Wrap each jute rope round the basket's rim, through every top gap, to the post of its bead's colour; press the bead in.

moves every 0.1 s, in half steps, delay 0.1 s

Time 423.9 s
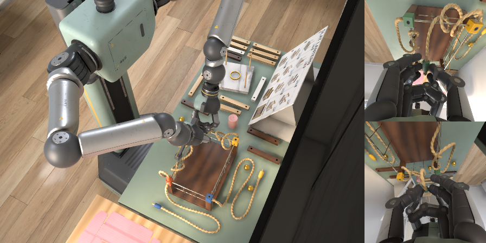C558 R494807425525584548412499548014t500484645i523519647m500516647r477479597e404726371 L498809432482591463590500457011t500516645i523484646m500487647r477522598e534712525

hold
hold
hold
Rt500506500i500484496m500488497
hold
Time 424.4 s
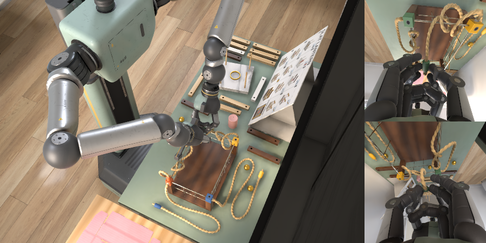C558 R494807425526584548412499548014t500484645i523519646m500516647r477479597e403727370 L498809433482591463590500457011t500516645i523484646m500487647r477522598e534712525

Ri500485496m500490498
Ri500491497
hold
hold
Ri500499500
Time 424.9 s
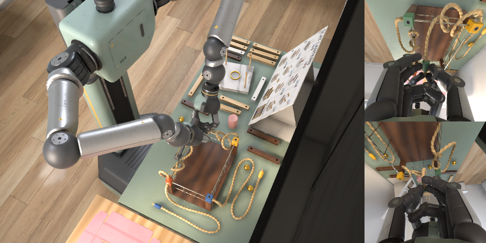C558 R494807425526584548412499548002t500488645i523502642m500507645r477479597e403727370 L498809433482591463590500457011t500516645i523484646m500487647r477522598e534712525

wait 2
Rt500496499i500515504m500509501
hold
Ri500515504
Ri500510502
hold
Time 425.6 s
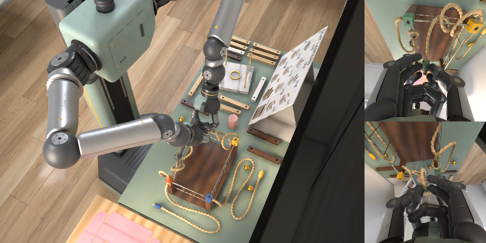C558 R494807425526584548412499548013t500485645i523515646m500515646r477479597e403727370 L498809433482591463590500457011t500516645i523484646m500487647r477522598e534712525

hold
hold
hold
hold
R499490502488496505500
R500480500476492510500e542452522
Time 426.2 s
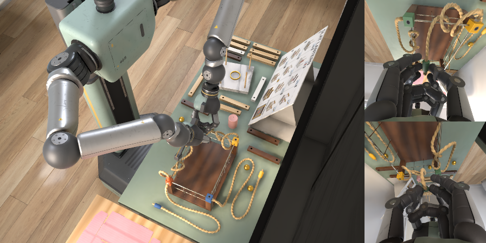C558 R494807425525584547412499548014t500484645i523520647m500516646r477479597e403727370 L498809432482591463590500457011t500516645i523484646m500487647r477522598e534712525

R499482502481494507500e534460520
R499494504
hold
hold
hold
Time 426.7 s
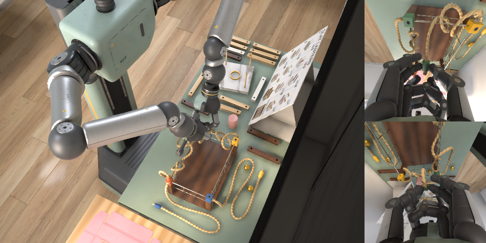C558 R494804424520590539411500545014t500484645i523520647m500516646r477479597e409720373 L498809433482591463590500457011t500516645i523484646m500487647r477522598e534712525

hold
Rt500506500i500485496m500488497
Rm500488497
Ri500485496m500490498
Ri500491497
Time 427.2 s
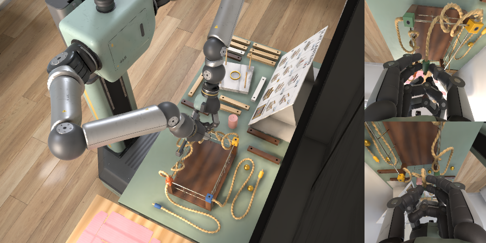C558 R494804424520590539411500545001t500488645i523508644m500507644r477479597e409720373 L498809433482591463590500457011t500516645i523484646m500487647r477522598e534712525

Rm500498500
Ri500497499
Rt500501500
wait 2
Rt500494500i500516505m500511502
hold
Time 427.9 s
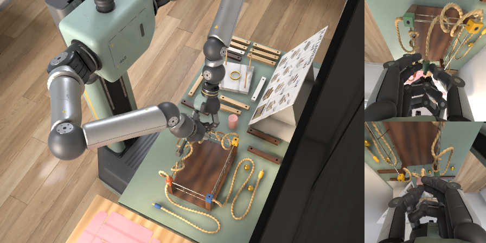C558 R494804424520590539411500545000t500489645i523501642m500506645r477479597e409720373 L498809433482591463590500457011t500516645i523484646m500487647r477522598e534712525

Rt500495500i500516504
hold
hold
hold
hold
hold
